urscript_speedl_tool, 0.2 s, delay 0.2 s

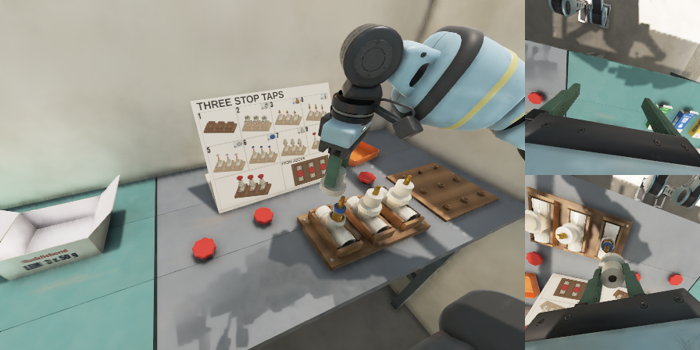R 144 258 325, 0 100 -1, -62 0 -78, 35. L -320 250 12, 0 100 0, -93 0 -37, 110. Base. Camera 1245, 0 62 78, 100 0 0

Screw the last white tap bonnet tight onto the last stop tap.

speedl(in_tool([-0.001, -0.001, 0.001, -0.01, 0.01, -0.01]), a=5) # right
rq_move(254) # right
speedl(in_tool([0.000, 0.000, 0.000, 0.00, 0.00, 0.00]), a=5) # left
rq_move(0) # left
set_base([0.000, 0.000, 0.00])
